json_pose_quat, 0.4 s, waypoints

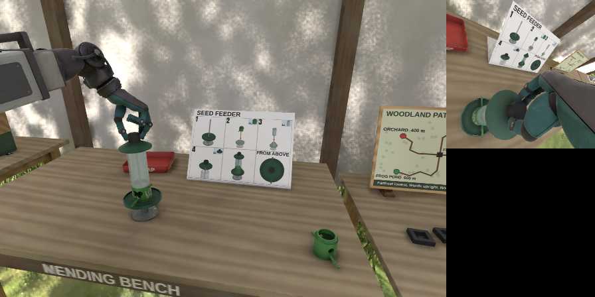R 491 -368 273, -18 4 -98, 40 -91 -11, 27, tips 15 24 122, 24 66 123, 6 66 122, -8 28 67, -17 30 59. Base. Camera -261 -473 507, 91 -20 -36, -21 -98 -1
{"arm": {"position": [0.491, -0.368, 0.273], "rotation": [0.039, -0.973, -0.211, 0.082], "gripper": 0.027, "thumb": [0.015, 0.024, 0.122], "index": [0.024, 0.066, 0.123], "middle": [0.006, 0.066, 0.122], "ring": [-0.008, 0.028, 0.067], "little": [-0.017, 0.030, 0.059]}, "base": [0.000, 0.000, 0.000]}

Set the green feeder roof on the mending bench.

{"arm": {"position": [0.494, -0.367, 0.274], "rotation": [-0.004, -0.773, -0.628, 0.086], "gripper": 0.011, "thumb": [0.016, 0.047, 0.114], "index": [0.022, 0.057, 0.121], "middle": [0.006, 0.057, 0.119], "ring": [-0.008, 0.029, 0.063], "little": [-0.016, 0.031, 0.058]}}
